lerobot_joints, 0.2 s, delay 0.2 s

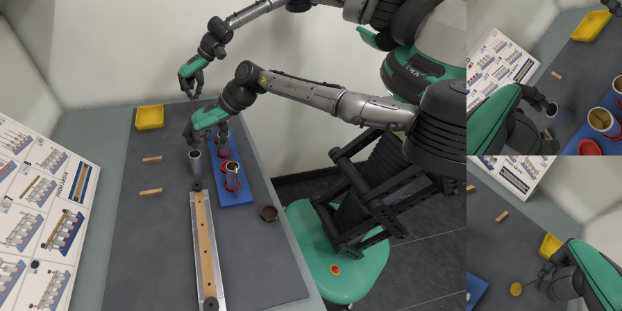R joints 98 59 -104 89 69 -48 40, 605 -310 137, 1 0 -100, 100 0 1, 0, tips 15 38 124, 17 53 126, 7 43 72, -10 40 64, -22 39 58. L joints 96 13 -102 78 59 -58 59, 589 -59 137, 6 6 -100, -95 32 -4, 55, tips 15 -12 125, 24 -82 125, 6 -81 125, -10 -41 65, -22 -39 59. Torso joints 310. Base. Camera 619 401 551, -15 -69 -71, -98 21 0
{"right_j1.pos": 97.7, "right_j2.pos": 59.3, "right_j3.pos": -103.7, "right_j4.pos": 88.9, "right_j5.pos": 69.3, "right_j6.pos": -48.5, "right_j7.pos": 39.7, "right_grip.pos": 0, "right_thumb_x.pos": 15.1, "right_thumb_y.pos": 37.9, "right_thumb_z.pos": 124.3, "right_index_x.pos": 16.8, "right_index_y.pos": 53.1, "right_index_z.pos": 125.7, "right_middle_x.pos": 6.6, "right_middle_y.pos": 43.1, "right_middle_z.pos": 72.0, "right_ring_x.pos": -9.8, "right_ring_y.pos": 39.9, "right_ring_z.pos": 64.3, "right_little_x.pos": -21.6, "right_little_y.pos": 38.9, "right_little_z.pos": 57.8, "left_j1.pos": 95.6, "left_j2.pos": 12.6, "left_j3.pos": -101.6, "left_j4.pos": 78.1, "left_j5.pos": 58.5, "left_j6.pos": -58.2, "left_j7.pos": 58.6, "left_grip.pos": 57, "left_thumb_x.pos": 14.9, "left_thumb_y.pos": -12.0, "left_thumb_z.pos": 124.7, "left_index_x.pos": 24.0, "left_index_y.pos": -81.7, "left_index_z.pos": 125.0, "left_middle_x.pos": 6.0, "left_middle_y.pos": -81.5, "left_middle_z.pos": 125.2, "left_ring_x.pos": -9.7, "left_ring_y.pos": -41.0, "left_ring_z.pos": 65.0, "left_little_x.pos": -21.5, "left_little_y.pos": -39.5, "left_little_z.pos": 58.9, "t1.pos": 310.0, "forward.pos": 0.0, "left.pos": 0.0, "turn_left.pos": 0.0}

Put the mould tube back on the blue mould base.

{"right_j1.pos": 97.6, "right_j2.pos": 59.2, "right_j3.pos": -103.8, "right_j4.pos": 88.8, "right_j5.pos": 69.2, "right_j6.pos": -48.4, "right_j7.pos": 39.8, "right_grip.pos": 0, "right_thumb_x.pos": 15.3, "right_thumb_y.pos": 40.1, "right_thumb_z.pos": 123.7, "right_index_x.pos": 17.1, "right_index_y.pos": 50.7, "right_index_z.pos": 124.9, "right_middle_x.pos": 6.6, "right_middle_y.pos": 43.1, "right_middle_z.pos": 71.9, "right_ring_x.pos": -9.8, "right_ring_y.pos": 40.0, "right_ring_z.pos": 64.2, "right_little_x.pos": -21.4, "right_little_y.pos": 38.9, "right_little_z.pos": 57.6, "left_j1.pos": 92.6, "left_j2.pos": 4.6, "left_j3.pos": -100.5, "left_j4.pos": 61.1, "left_j5.pos": 62.1, "left_j6.pos": -56.9, "left_j7.pos": 59.2, "left_grip.pos": 57, "left_thumb_x.pos": 15.0, "left_thumb_y.pos": -11.5, "left_thumb_z.pos": 124.7, "left_index_x.pos": 23.9, "left_index_y.pos": -81.8, "left_index_z.pos": 125.0, "left_middle_x.pos": 6.0, "left_middle_y.pos": -81.5, "left_middle_z.pos": 125.2, "left_ring_x.pos": -9.7, "left_ring_y.pos": -41.1, "left_ring_z.pos": 65.0, "left_little_x.pos": -21.4, "left_little_y.pos": -39.6, "left_little_z.pos": 58.8, "t1.pos": 311.1, "forward.pos": 0.0, "left.pos": 0.0, "turn_left.pos": 0.0}
